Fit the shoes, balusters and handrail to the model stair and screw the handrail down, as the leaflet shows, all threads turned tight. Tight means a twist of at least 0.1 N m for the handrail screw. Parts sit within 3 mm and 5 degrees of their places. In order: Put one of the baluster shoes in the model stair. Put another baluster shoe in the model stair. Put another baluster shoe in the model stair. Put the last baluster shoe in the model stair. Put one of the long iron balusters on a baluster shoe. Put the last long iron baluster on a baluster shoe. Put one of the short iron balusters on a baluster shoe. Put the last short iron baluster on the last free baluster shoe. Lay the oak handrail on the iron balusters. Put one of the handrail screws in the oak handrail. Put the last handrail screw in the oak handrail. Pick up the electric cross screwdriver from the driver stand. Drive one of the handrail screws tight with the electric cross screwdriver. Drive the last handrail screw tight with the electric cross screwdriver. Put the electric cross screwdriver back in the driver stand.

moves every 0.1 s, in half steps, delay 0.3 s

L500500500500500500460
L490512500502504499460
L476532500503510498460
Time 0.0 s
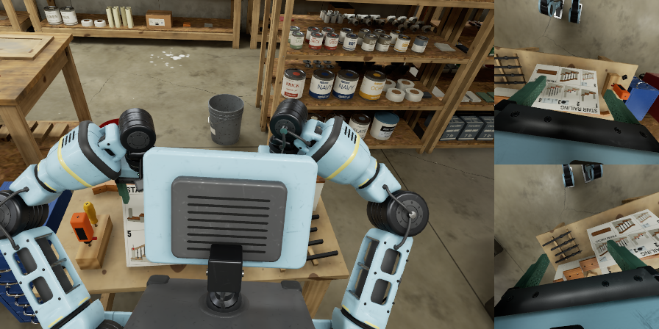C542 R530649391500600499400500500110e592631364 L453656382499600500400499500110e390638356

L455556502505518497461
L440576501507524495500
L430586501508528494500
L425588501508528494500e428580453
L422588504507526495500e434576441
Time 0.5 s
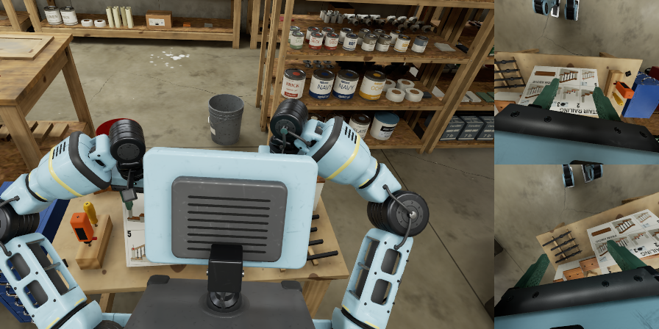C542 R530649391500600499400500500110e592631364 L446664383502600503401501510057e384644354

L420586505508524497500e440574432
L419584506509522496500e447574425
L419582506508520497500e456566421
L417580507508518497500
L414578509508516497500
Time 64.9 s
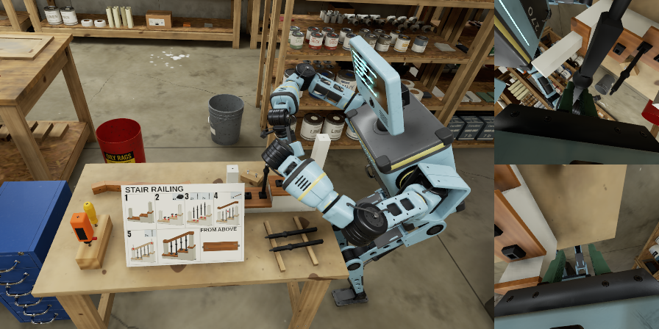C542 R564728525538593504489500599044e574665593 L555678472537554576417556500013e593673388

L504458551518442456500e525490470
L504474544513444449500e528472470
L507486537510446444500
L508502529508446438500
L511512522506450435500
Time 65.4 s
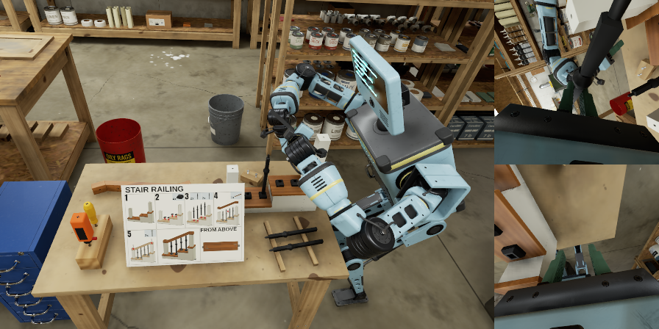C542 R564728525537593504489500599044e574665593 L556665487507532595454585474013e598679381

L513528515504454429500e534424493
L515540511501456426500e531422503
L516548506499460422500e521446505
L518556502500464420500e505478507
L519560499500464420500e498496504
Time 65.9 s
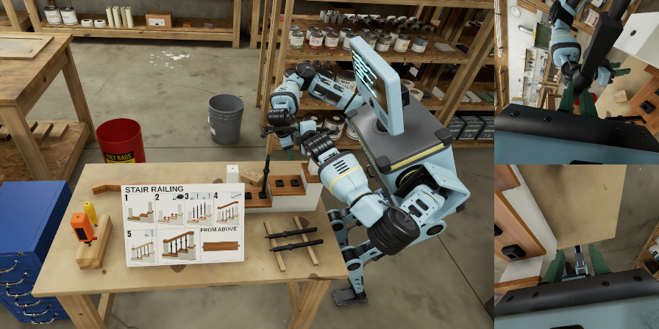C542 R564728525537593504489500599044e574665593 L559670494480536591534590472013e608659376

L519562499500464420500e495498506
L522560499500466420500
L522556499502466423500e491500509
L519552499500470434500e489510505
L514544500500478448500e490506507
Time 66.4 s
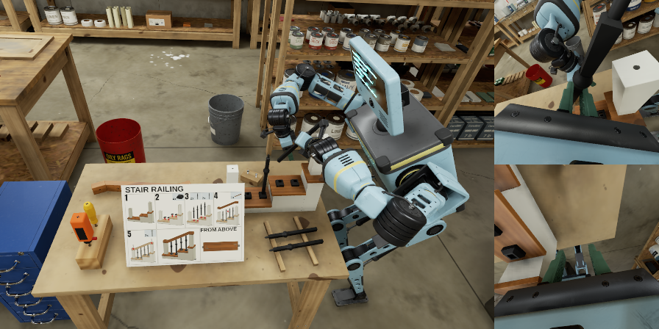C542 R564728525537593504489500599044e574665593 L563685494483551584589545490013e608656378

L509532499501488470500
L504524499
L502512499500498497500
hold
L500498500
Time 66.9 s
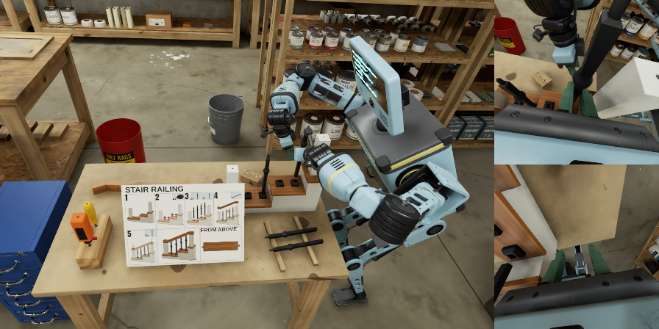C542 R564728525537593504489500599044e574665593 L567697494492558581600500510013e605656380

hold
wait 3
L500510497
L499520496
L499522496
L500518497
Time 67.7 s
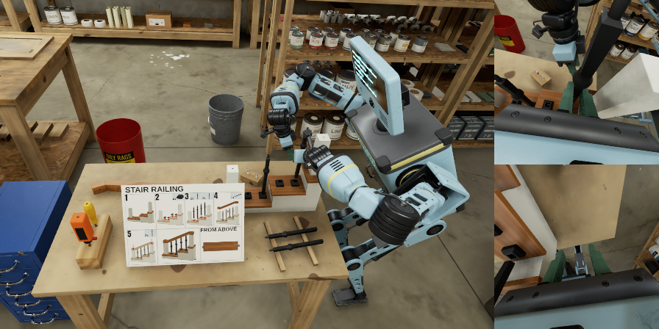C542 R564728525537593504489500599044e574665593 L567698494492558581599499510013e605657380

L502518499
L500520500
L500520500
L500518500
L500520500
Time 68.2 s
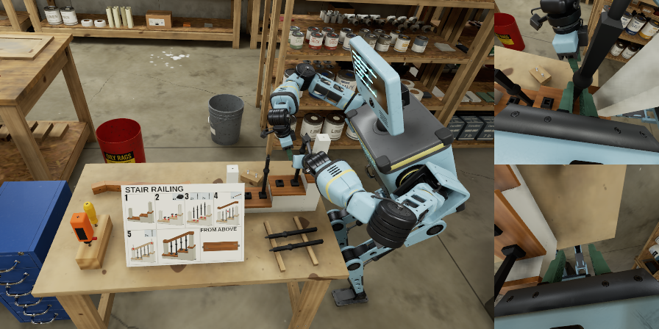C542 R564728525537593504489500599044e574665593 L567705493492558581599499510013e604660379

L500524500
L500520500
L500514500
hold
hold
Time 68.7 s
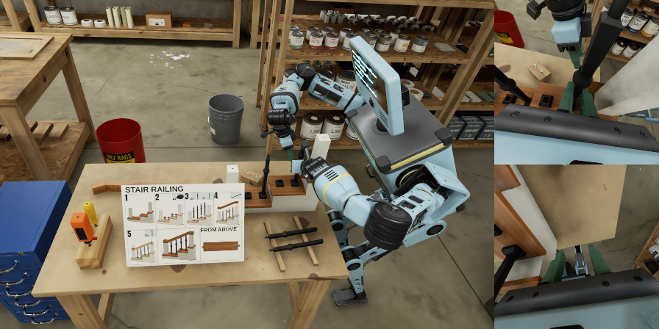C542 R564728525537593504489500599044e574665593 L567711493492558581599499510013e603662379

L500502500500500500519
hold
hold
hold
L502500496
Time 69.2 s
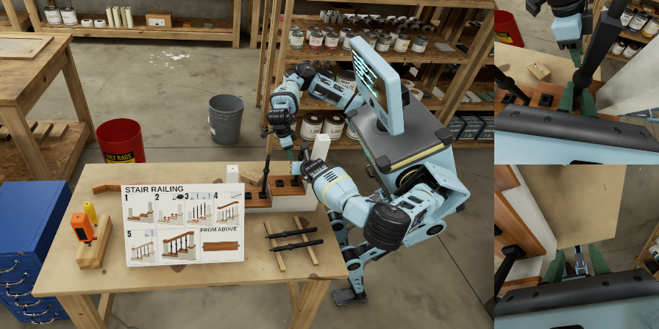C542 R564728525537593504489500599044e574665593 L567712493492558581599499510021e603663379

L506492474498504504500
L507484451496512512506
L507490441492532530500e532536458
L506504447487554548500e520544469
L504514458487564558500e507544483
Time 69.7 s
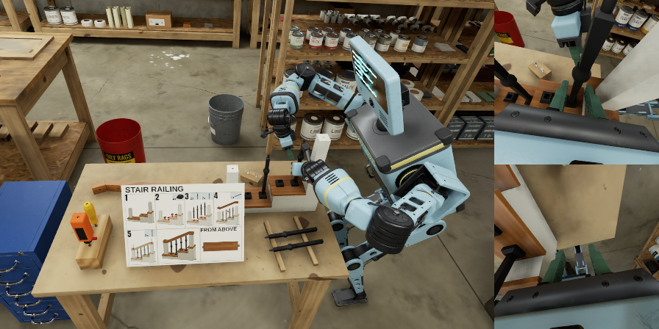C542 R564728525537593504489500599044e574665593 L568711490492559581600502508032e604664377

L503516466487566561500e504534488
L503518469487566561500e498524494
L501520467487566561500e500520497
L503522466489568561500e500524497
L503524466491570557500e500520497
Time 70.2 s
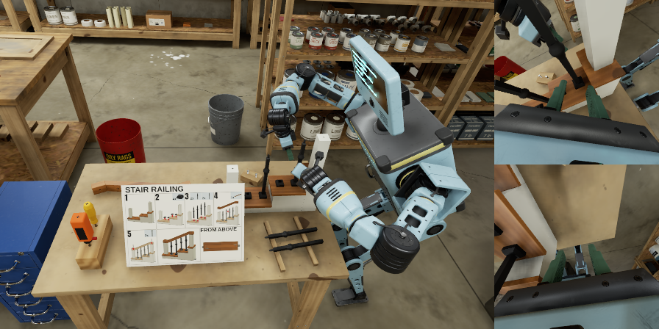C542 R564728525537593504489500599044e574665593 L569713477503565576578545457038e609674370

L503528463494572553500
L502530462495576552500
L504534458496578547500
L506534457497578541500
L505536455499578540500e497516502
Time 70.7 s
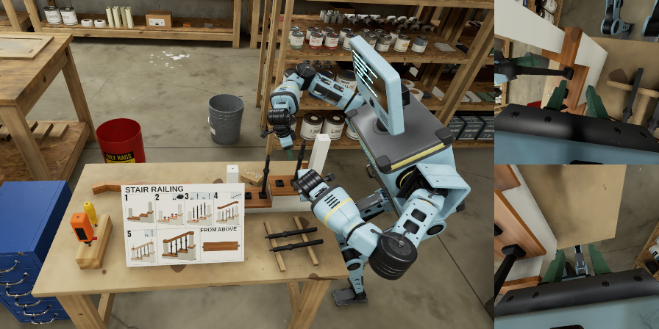C542 R564728525537593504489500599044e574665593 L569719468512574566505566425038e609680369

L503536456499580540500e495512503
L505538455499580540500e497514502
L502538454500580539500e500514500
L502536454501582536500e500512500
L502536457503584535500e500512500
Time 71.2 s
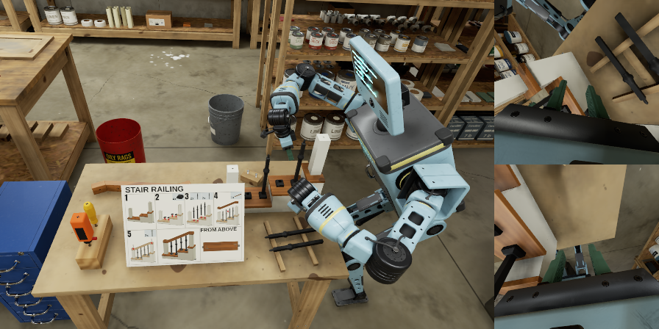C542 R564728525537593504489500599044e574665593 L570729456525582551431552450038e609686369

L502538462505584531500
L503538463507586527500
L502536464509588523500
L503536466509588520500e495512506
L503536469510588518500e493508507
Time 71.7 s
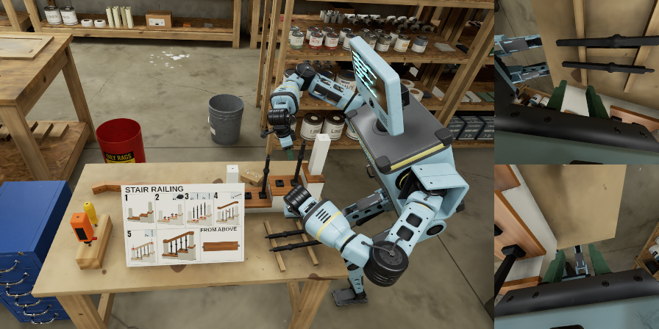C542 R564728525537593504489500599044e574665593 L571740443531590531406522527038e608692370

L504536470510586515500e493512507
L502540474508578511500e495516506
L501544477507566510500e498514504
L501548484506546508500
L500552490503530505500
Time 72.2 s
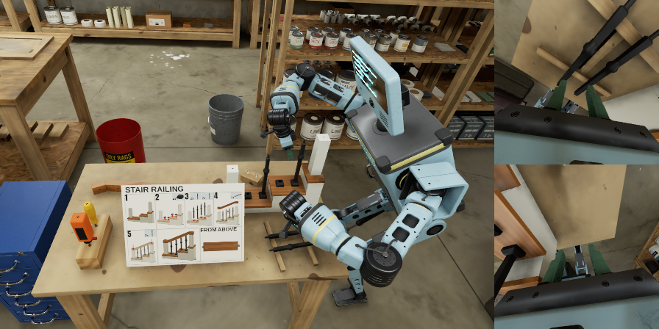C542 R564728525537593504489500599044e574665593 L571749435535592515447506585038e607695371

L499544496501514502500
L499530498
L500514500
hold
hold
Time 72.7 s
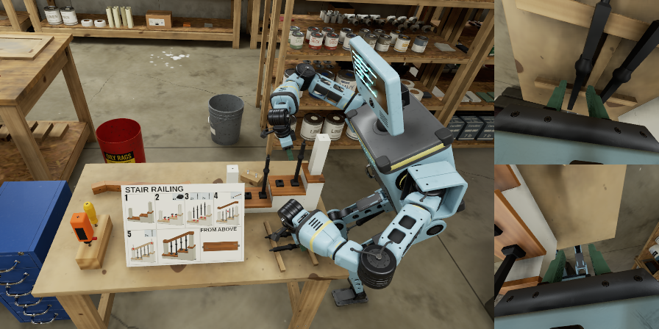C542 R564728525537593504489500599044e574665593 L571761432534594508476501597038e607700372

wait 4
L498508501501500502500
L498514501
L500510500501500502500
L500504500501500502462
L500500500
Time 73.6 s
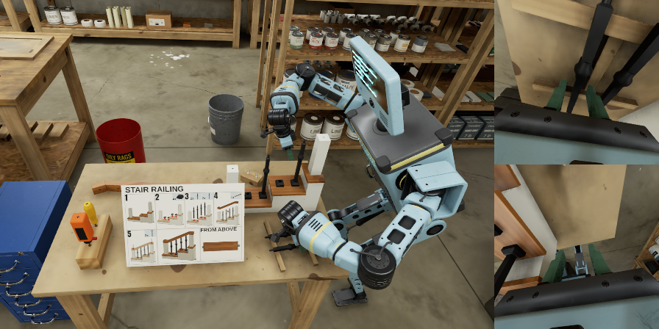C542 R564728525537593504489500599044e574665593 L571763432533594508476500597038e607701372

hold
hold
hold
hold
L500496500
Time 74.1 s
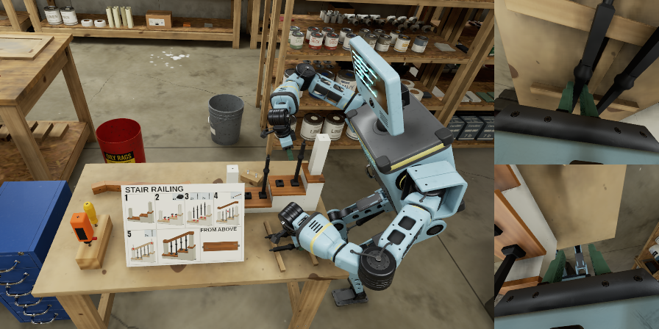C542 R564728525537593504489500599044e574665593 L571764432533594509476499597012e607702372

L501472502499498498500
L501442504498490497500
L499424513496462491500e494468499
L498418521494434485500e496466498
L496418525492420481500e499468496
L497422527492418481500e504472492
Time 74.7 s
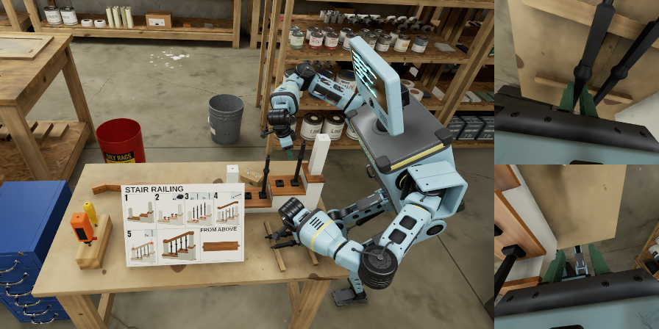C542 R564728525537593504489500599044e574665593 L571754434535593511464502593012e607698372

L497424527493416480500e509470489
L495424528492416479500e509470491
L495426528492416479500e512468489
L492428527491416480500e515466487
L492430527491416477500e510466493
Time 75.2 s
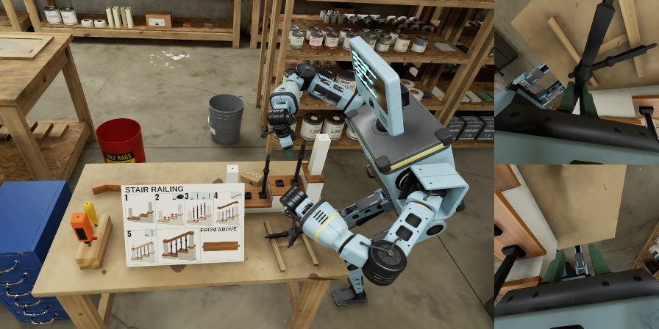C542 R564728525537593504489500599044e574665593 L571735440535589530414518548012e608691370

L490428531493418473500e508468494
L490432534497418468500e503464500
L490436534496418463500
L487436536500420461500
L489442540502422457500
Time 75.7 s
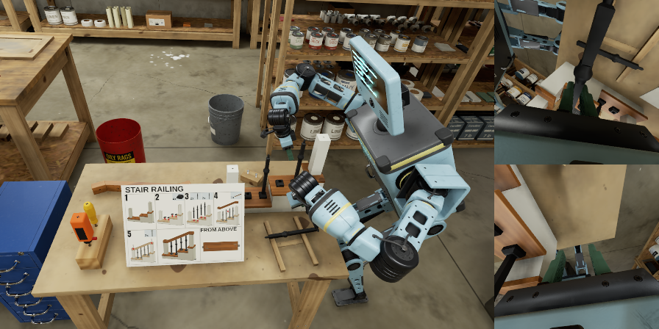C542 R564728525537593504489500599044e574665593 L569716448524585547412540473012e610682368

Re500502500 L486442542505424455500e496468508
L485446545505426452500e497464510
L485452545507428451500
L483460546509430450500
L482470547512432445500
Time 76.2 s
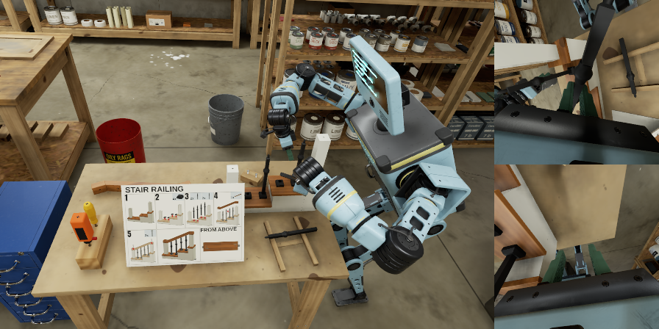C542 R564728525537593504489500599044e574665593 L565700459515577562473563428012e610674369

L480480548516434442500e494486509
L479494549517438441500e492488510
L480506551521442439500
L478518552525446438500
L475530552528450439500e479544508
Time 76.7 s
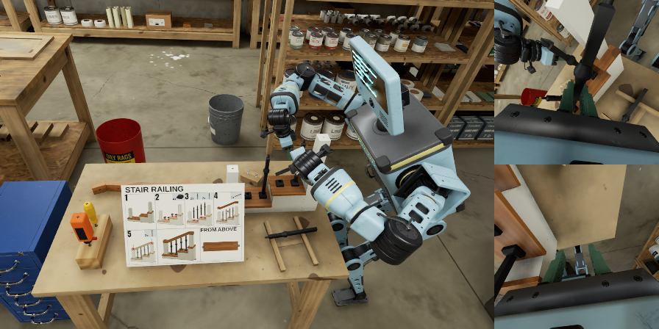C542 R564728525537593504489500599044e574665593 L561692472507565576552562441012e608668372

L472536551528452439500e477564509
L474538550529454440500e480572507
L478536542526460450500e484558509
L483530532521470463500e490536507
L491528519512482479500e495522503
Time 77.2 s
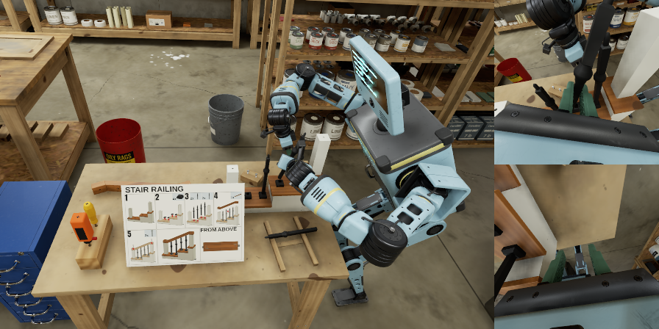C542 R564728525537593504489500599044e574665593 L554699486499544590596524489012e603675375

L496524508506494491500e498512501
L498512501e500506500
L500504500500500500500e500502500
L502500499e500500500
Le500500500
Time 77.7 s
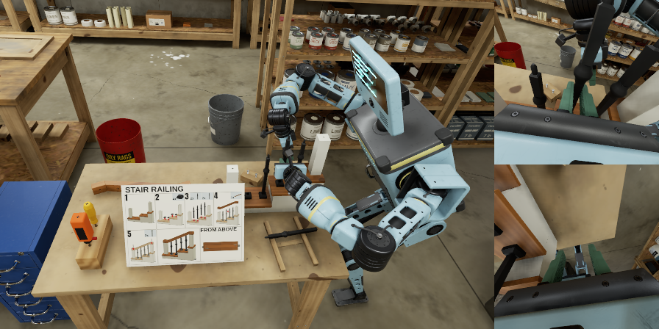C542 R564728525537593504489500599044e574665593 L551706493491533594600500509012e601684377

hold
hold
hold
L500508500502500499500
L498518501503498498500
L498520501
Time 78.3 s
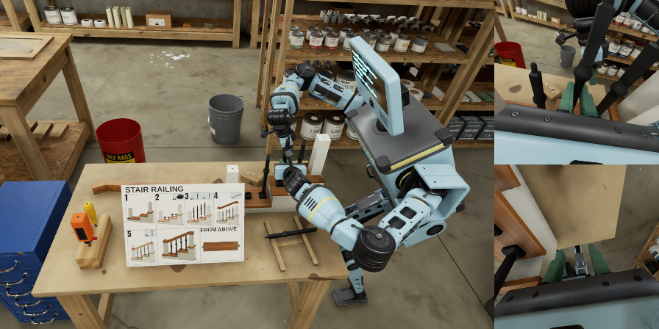C542 R564728525537593504489500599044e574665593 L551707492491534594600500509012e601685377

L500518500
L502518499
L500520500
L500518500
L500518500
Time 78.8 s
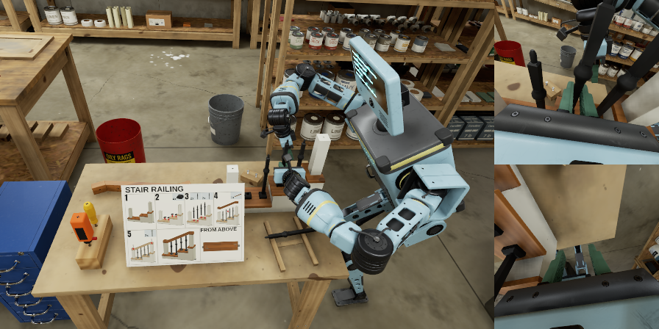C542 R564728525537593504489500599044e574665593 L551712493491533594599499510012e601689377

L500520500
L501526502
L501518502
L500512500
hold
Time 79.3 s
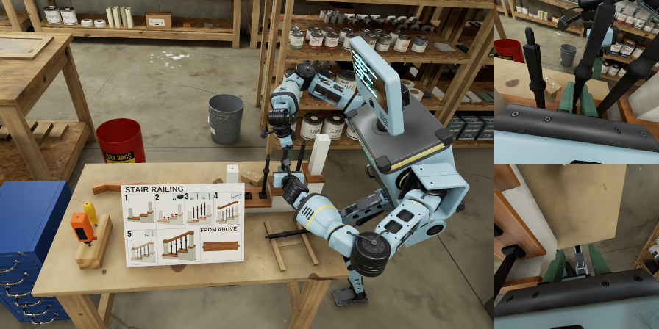C542 R564728525537593504489500599044e574665593 L551718493491533594599499510012e601693377

hold
L501502502500500500520
hold
hold
hold
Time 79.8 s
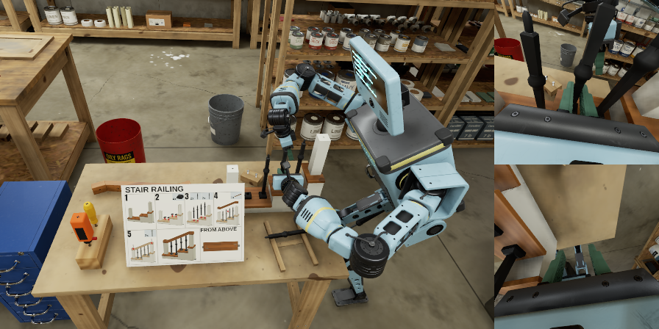C542 R564728525537593504489500599044e574665593 L551719493491532594599499510012e601694377

L501498494
L503494473499504506500
L507492454496510512506
L510498451491524533500
L510508459486538554500e511514492
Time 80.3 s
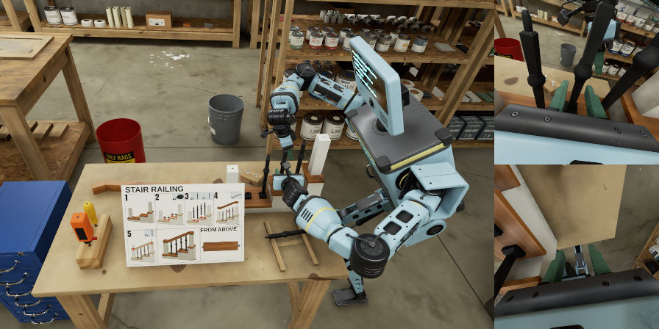C542 R564728525537593504489500599044e574665593 L551719491491533594600500509032e602694376

L510516469483546563500e500510503
L507518475484550565500e493508507
L505520479483550566500
L506520481483548566500
L506520481484550565500
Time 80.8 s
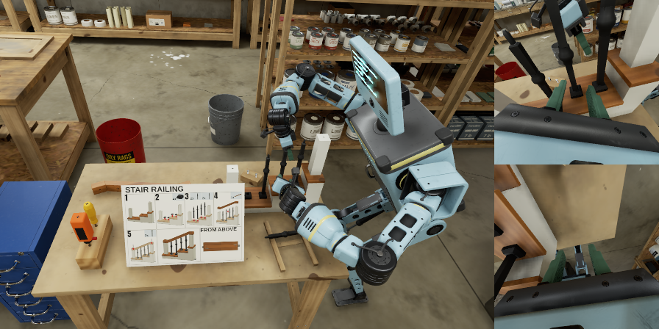C542 R564728525537593504489500599044e574665593 L553721481504540591589540479038e605697373

L506524481486552564500
L507524478488554562500e495500506
L508524477491556563500e495500506
L510526476493560559500e496502505
L513530476493562556500
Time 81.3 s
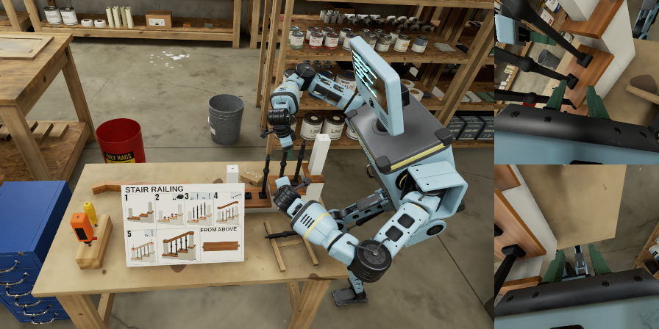C542 R564728525537593504489500599044e574665593 L555727475514558580532574441038e603699376

L514530475495566552500
L519532475497568548500
L519532472498570546500
L519532472497570544500e495502506
L516532471498572543500e495496503
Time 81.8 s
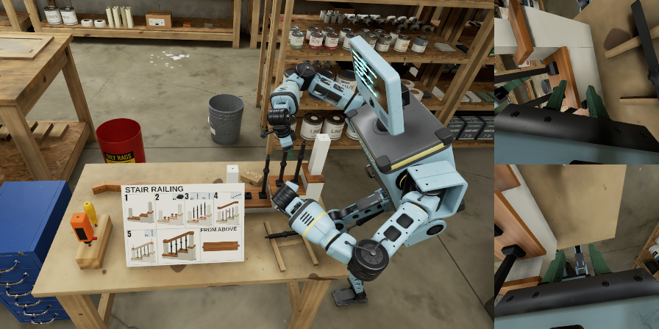C542 R564728525537593504489500599044e574665593 L558734468523571567456569442038e602700377

L515530472502574540500
L515528472504576537500
L514524475504576534500
L513522474505578531500
L513520474505580528500e493496507
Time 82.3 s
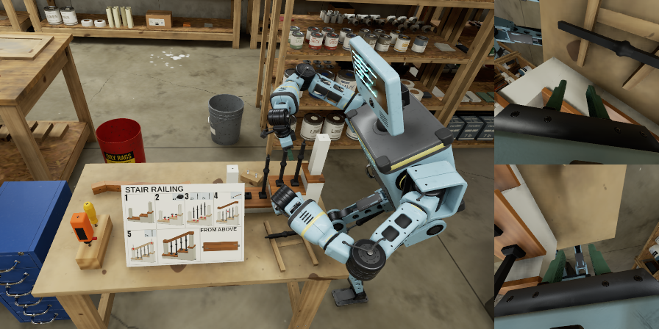C542 R564728525537593504489500599044e574665593 L563743461531582549409540491038e601702379

L512518475506580523500
L512516475505580521500
L509520474505578521500
L507522475507576520500
L508524480506566515500
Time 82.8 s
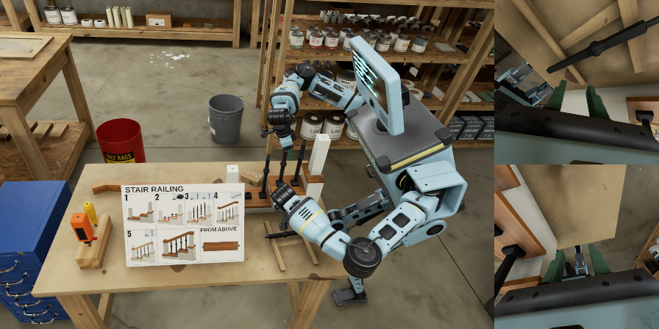C542 R564728525537593504489500599044e574665593 L566748453537589528421515560038e599703381

L506526484504552512500e500500500
L504536488502538510500
L501542492503524508500
L502538496502512503500
L500526500
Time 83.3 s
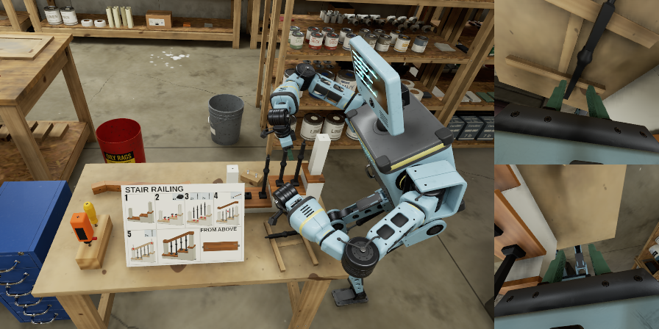C542 R564728525537593504489500599044e574665593 L568755448535593510468502595038e599704382

L498514501
hold
L500500500
hold
hold
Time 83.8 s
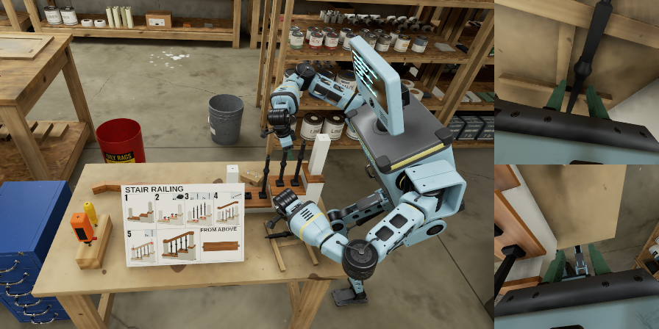C542 R564728525537593504489500599044e574665593 L568762447533594509476500597038e599708382

hold
hold
L500506500497500500500
L500512500
L500510500
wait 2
L500500500500500500462
hold
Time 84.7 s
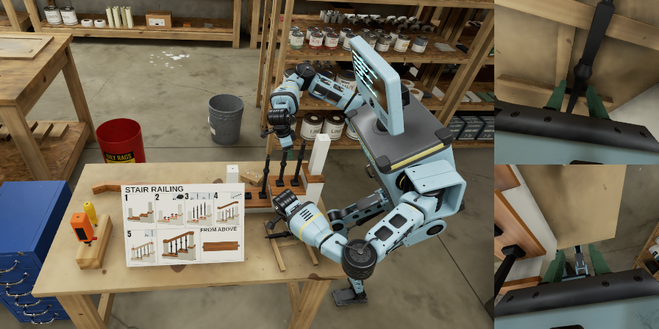C542 R564728525537593504489500599044e574665593 L568764447533594508475501597038e599708383

hold
hold
hold
hold
L500496500
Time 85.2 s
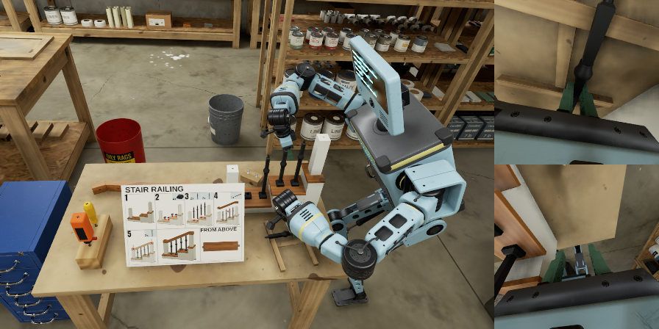C542 R564728525537593504489500599044e574665593 L568764447533594508475501597012e599708383

L502476499
L508450497
L536440482501500502500
L566440466e545468442
L585446455
L590454454
L577464463
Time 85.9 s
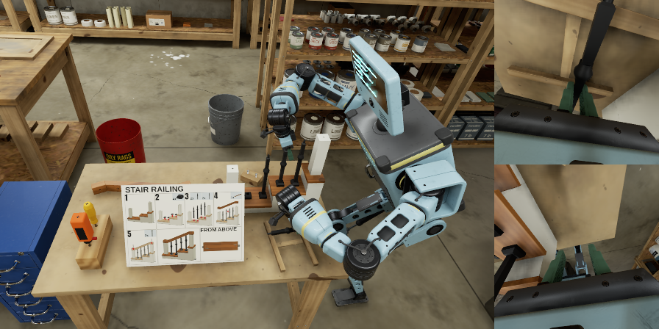C542 R564728525537593504489500599044e574665593 L571756446533594508475500597012e601705379

L558472471
L538480481
L524488488
L511494495
L503496498
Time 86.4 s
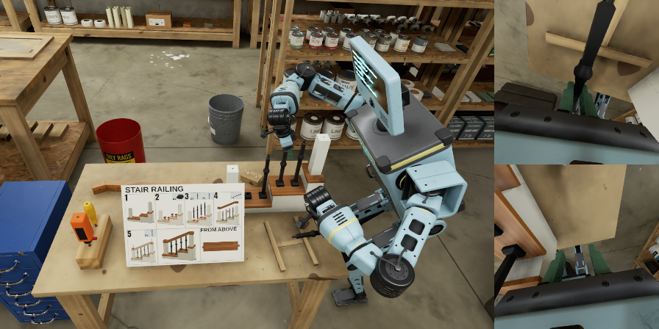C542 R564728525537593504489500599044e574665593 L591745434532594508475500597012e616699365

hold
hold
R500496500 L498494501
R500486500e498508504 L498484501e502502503
R500472500e499506506 L500472500e505500507
R500462500e501494504 L500460500e505490507
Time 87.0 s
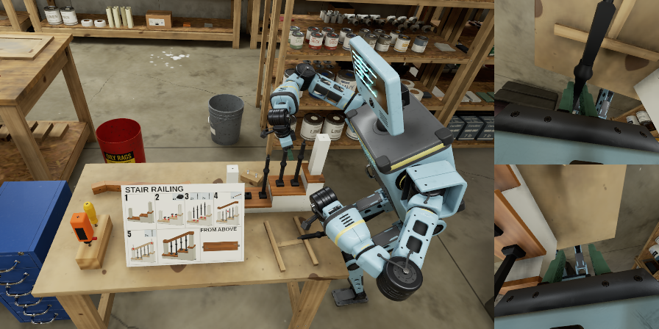C542 R564728525537593504489500599044e574665593 L595744433533594508475500597012e619698363

R500452500e501488502 L499450498e503484508
R500444500e503482500 L499442498e501478509
R500452500e503478500 L500450500e502474506
R500458500e503476500 L500458500e502474506
R502460499500500500500e503476500 L500460500498500501500e502472506
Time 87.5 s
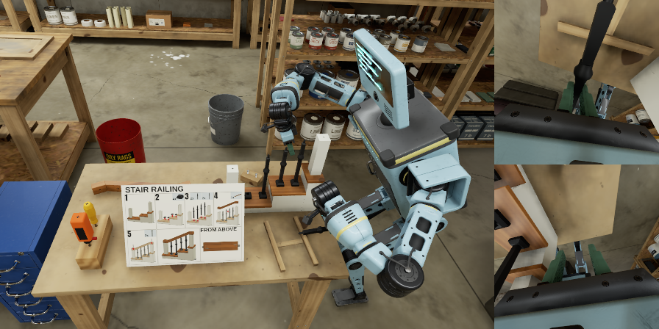C542 R564719525537593504489500599044e574664593 L594735433533594508475500597012e619697364

R502458499e504474499 L498458501e502470506
R500460500e504472499 L498456501e503470505
R500462500e504472499 L500458500e505470507
R500458500e506472498 L500456500e506466505
R500456500e506470498 L500454500e506464505
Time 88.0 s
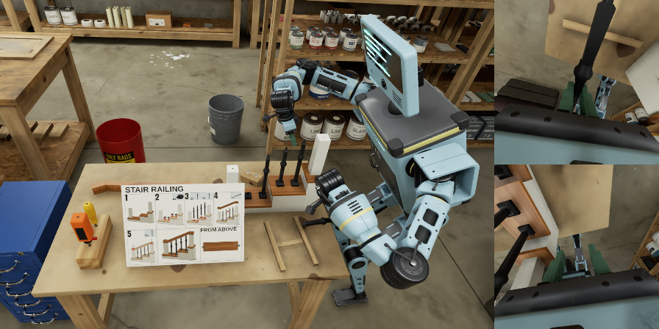C542 R564706525537593504489500599044e575658593 L594723433532594508475500597012e620689366

R500458500e506472498 L500456500e506468508
R501468502e508478497 L501466502e509474509
R500482500e508488497 L501478502e511480509
R500496500e503504498 L502494499502500499500e509496506
hold
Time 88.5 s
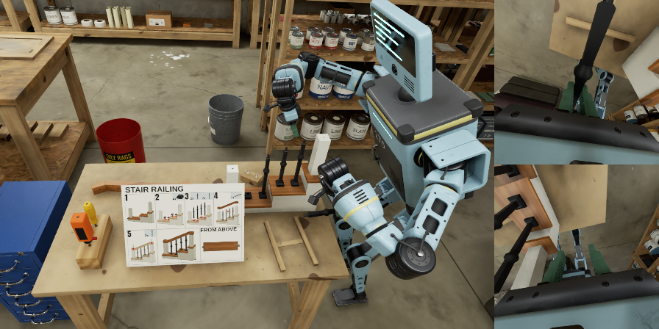C542 R564694525537593504489500599044e577648592 L594710433532594508475500597012e622679369

hold
R500496500500500500500 L498492501498500501500
L500496500
hold
B500498501
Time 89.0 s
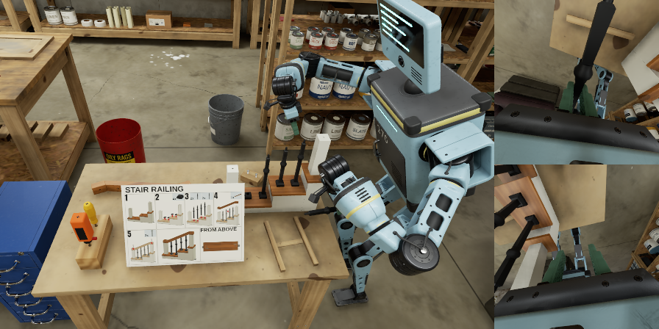C542 R564693525537593504489500599044e577649592 L594709433533594509475500597012e623679369

B499495504
B497492507
B496488509
B495485511
B495482514
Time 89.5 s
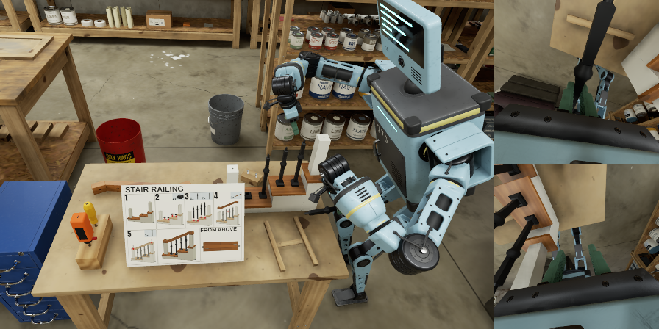C542 R564693525538593504488500599044e576649592 L595709433533594508475500597012e625679371

B494479516
B493475519
R501498502 B492473521
B492471523
B491469524
